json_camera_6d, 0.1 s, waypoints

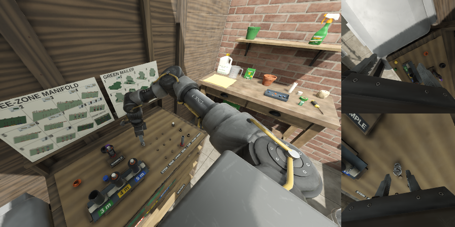R -192 156 744, 0 77 64, -29 -61 74, 41. L -522 281 204, 0 77 64, -7 -64 77, 110. Base. Camera 693, 0 -77 -64
{"right": {"position": [-0.192, 0.156, 0.744], "rotation": [-0.958, 0.184, -0.221, -0.287, -0.610, 0.739], "gripper": 0.041}, "left": {"position": [-0.522, 0.281, 0.204], "rotation": [-0.998, 0.045, -0.054, -0.070, -0.638, 0.767], "gripper": 0.110}, "base": [0.000, 0.000, 0.000]}

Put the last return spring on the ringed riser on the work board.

{"right": {"position": [-0.192, 0.185, 0.766], "rotation": [-0.960, 0.180, -0.216, -0.281, -0.610, 0.741], "gripper": 0.041}, "left": {"position": [-0.522, 0.281, 0.204], "rotation": [-0.998, 0.045, -0.054, -0.070, -0.637, 0.767], "gripper": 0.110}, "base": [0.000, 0.000, -0.001]}
